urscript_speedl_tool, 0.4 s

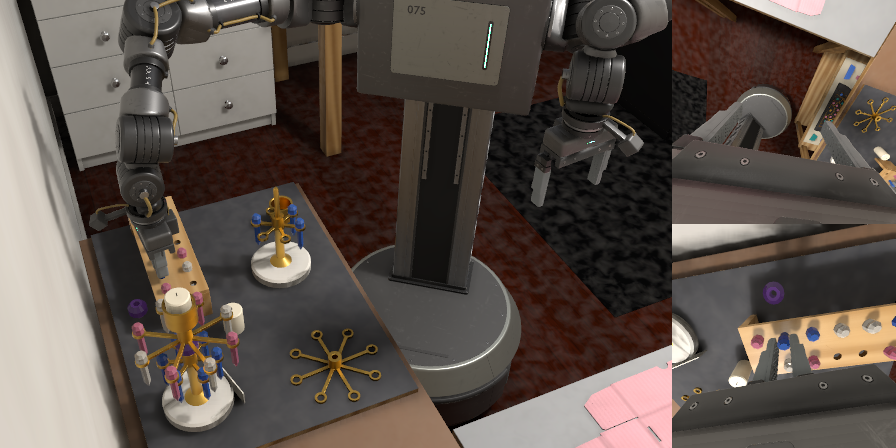R -328 1006 996, 0 100 0, -46 0 89, 17. L 381 804 981, 0 100 0, -88 0 -47, 110. Base. Camera 1116, 0 67 74, 100 0 0

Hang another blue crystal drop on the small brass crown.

speedl(in_tool([-0.022, -0.003, -0.215, 0.00, 0.00, 0.00]), a=5) # right
rq_move(234) # right
speedl(in_tool([0.000, 0.000, 0.000, 0.00, 0.00, 0.00]), a=5) # left
rq_move(0) # left
set_base([0.000, 0.000, 0.000])
